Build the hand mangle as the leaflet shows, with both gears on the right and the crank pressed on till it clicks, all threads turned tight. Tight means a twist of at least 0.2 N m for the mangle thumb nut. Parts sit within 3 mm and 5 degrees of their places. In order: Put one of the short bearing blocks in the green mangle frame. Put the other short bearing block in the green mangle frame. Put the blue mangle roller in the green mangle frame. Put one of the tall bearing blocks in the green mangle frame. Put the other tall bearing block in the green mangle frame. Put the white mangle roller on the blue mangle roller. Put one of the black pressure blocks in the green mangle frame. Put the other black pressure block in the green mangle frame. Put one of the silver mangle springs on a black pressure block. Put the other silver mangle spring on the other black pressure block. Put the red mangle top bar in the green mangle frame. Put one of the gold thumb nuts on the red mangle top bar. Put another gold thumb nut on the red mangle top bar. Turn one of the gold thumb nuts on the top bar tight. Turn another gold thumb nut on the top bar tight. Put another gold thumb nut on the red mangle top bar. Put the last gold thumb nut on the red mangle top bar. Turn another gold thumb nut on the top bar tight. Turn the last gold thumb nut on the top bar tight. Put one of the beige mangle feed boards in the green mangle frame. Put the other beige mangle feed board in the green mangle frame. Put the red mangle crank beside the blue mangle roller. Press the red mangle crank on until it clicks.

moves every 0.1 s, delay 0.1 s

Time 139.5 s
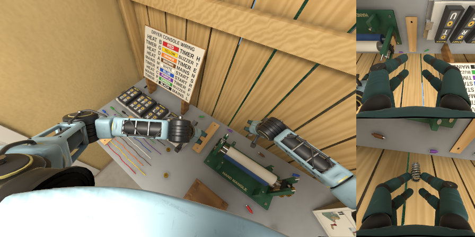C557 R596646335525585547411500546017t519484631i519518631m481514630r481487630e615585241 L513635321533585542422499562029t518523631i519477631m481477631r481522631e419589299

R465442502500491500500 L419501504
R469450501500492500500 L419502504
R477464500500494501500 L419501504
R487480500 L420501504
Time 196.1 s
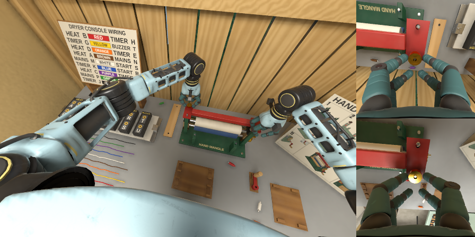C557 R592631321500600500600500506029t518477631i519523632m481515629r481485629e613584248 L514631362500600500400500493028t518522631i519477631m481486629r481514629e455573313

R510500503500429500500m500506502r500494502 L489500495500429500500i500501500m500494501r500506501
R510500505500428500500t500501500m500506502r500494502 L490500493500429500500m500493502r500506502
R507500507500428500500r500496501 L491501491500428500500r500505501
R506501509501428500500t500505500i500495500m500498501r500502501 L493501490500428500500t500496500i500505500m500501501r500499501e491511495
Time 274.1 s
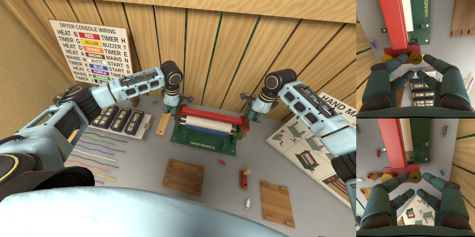C557 R587631341500600500512500599027t518478631i519522631m481510627r481490627e606574267 L494631347500600500488500401029t519523631i519478631m481489628r481511628e427577310

R498500510500428500500t501500500m500509503r500491503 L501500487500428500500i500501500m500491503r500509503e500512494
R496501509500428500500m500509503r500491503 L504501489500428500500i500501500m500491503r500509503e503513494
R493500509500428500500m500507502r500493502 L506501489500428500500i500500501m500493502r500506502
R491500507500429500500t500504500i500496500m500500501r500500501 L508501492500429500500t500499500i500501500m500500501r500500501
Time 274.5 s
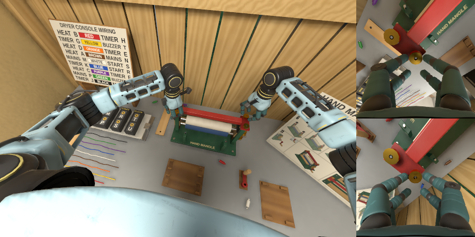C557 R586631345500600500432500574028t519478631i519522631m481519630r481481630e604572271 L495631344500600500567500426027t519522631i519478631m481481631r481519631e428581308

R490500505500429500500m500498501r500502501 L509501493500429500500t500496499i500507498m500507498r500494498
R491500503500441500500t500499500i500499500m500500501r500500501 L509501495500441500500t500499500i500503499m500501500r500499500
R494500501501464500500t500502499i500495498m500496499r500504499 L505501497500464500500t500496499i500507498m500505498r500495498
Rt500506498i500491497m500492497r500509497 L502501498500485500500t500493498i500511497m500508497r500492497
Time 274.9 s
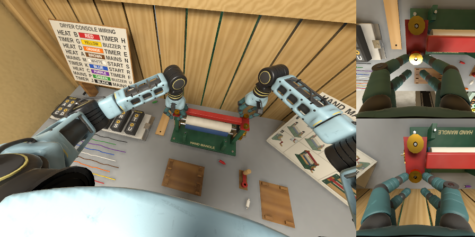C557 R583631346500600500401500511024t519479631i519520631m481519631r481481631e602571273 L498631342500600500599500488023t519520631i519481630m481484630r481517630e431586306

Ri500490496m500491496r500510496 Lt500492498i500513496m500510497r500490497
Rt500503500i500495499m500497499r500503499 Lm500508497r500491497
R500500499500500500500t500502500i500497499m500502501r500498501 Lt500492498i500512496
Rr500496501 L499500499r500497499
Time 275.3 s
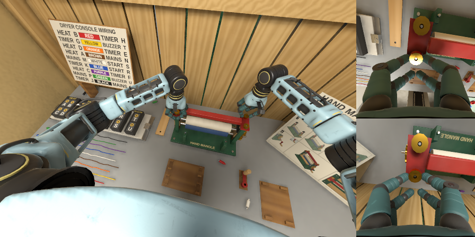C557 R583631346500600500400500509022t519480631i519519631m481512629r481488629e602571272 L498631342500600500600500491021t518519630i519482630m481492627r481507627e432586305

Rt500502499 Lr500499500
Rt500504499i500494499m500499500r500501500
R502501498500513500500e501497501 L498500499500513500500
R506501496500536500500 L494500500501535500500
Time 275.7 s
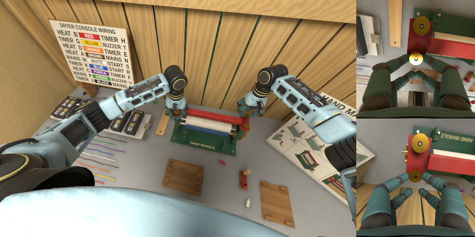C557 R583631346500600500401500511022t519481631i519519631m481514630r481487629e602571272 L498631342500600500599500488021t519519631i519482630m481493627r481507627e431586306

R509501494500557500500 L491500502501556500500e489486506
R509501492500567500500t500504499i500493498m500499500 L490500504501567500500e488484507
R508501490500570500500t500505499i500491497m500498499r500502499 L492500507500570500500e491483507
R506501489500571500500t500506499i500490497m500496499r500503499 L493500508500571500500
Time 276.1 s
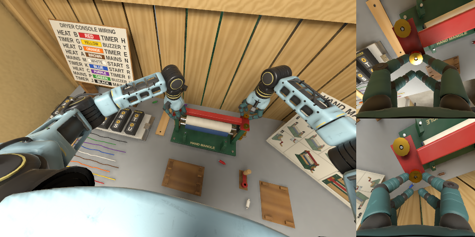C557 R586631344500600500433500574021t518481631i519519631m481512629r481488629e604571270 L495631343500600501567500426021t519519631i519482630m481493627r481507627e428581307

R504501488500571500500t500507498i500489496m500495498r500504498 L495500509500571500500
R502501488500571500500i500487496m500495498r500504498 L497500510500571500500
R499501487500571500500i500488496m500497499r500503499 L500500510500571500500t500493498m500500501
R497501488500571500500t500505498i500490497m500501500r500501500e505507491 L502500509500571500500
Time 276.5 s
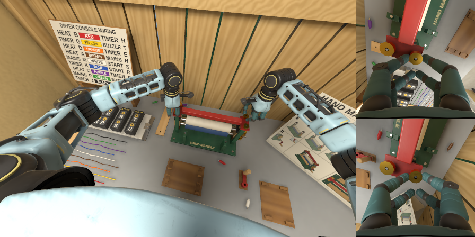C557 R587631341500600500512500599020t518482631i519518631m481508627r481492627e606575267 L494631347500600500488500401021t519519631i519482630m481492627r481507627e427577309

R496501490500559500500t500503499i500495498m500501500r500499500 L503500507501559500500t500497499i500506498r500500501
R497501493500537500500t500500501i500501500 L502500504501538500500t499500500i500501500m500501499r500501500
R499501498500504500500t500498500i500502500m500502500r500497500 L500500499501504500500t500502500i500498500m500498499r500502500e499496501
R502501503500470500500t500497500i500504500m500504501r500496501 L497500494500470500500t500503500i500497500m500497499r500503500
